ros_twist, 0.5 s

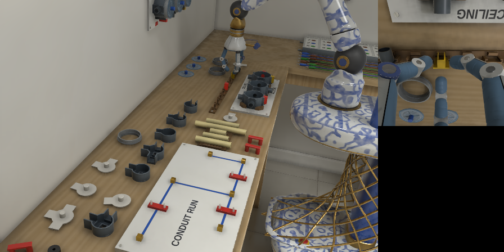R 497 -120 53, 0 0 -100, 51 86 -1, 29, tips 0 -22 146, 19 11 146, -19 11 146. Base. Camera 255 1476 655, 22 -84 -49, -96 -28 5

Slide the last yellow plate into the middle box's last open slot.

twist: {linear: {x: -0.001, y: -0.001, z: -0.016}, angular: {x: 0.01, y: 0.00, z: 0.00}}
gripper: {position: 0.012}
thumb: {thumb_x: 0.000, thumb_y: 0.014, thumb_z: 0.000}
index: {index_x: -0.010, index_y: -0.005, index_z: 0.000}
middle: {middle_x: 0.010, middle_y: -0.005, middle_z: 0.000}
cmd_vel: {linear: {x: 0.000, y: 0.000}, angular: {z: 0.000}}
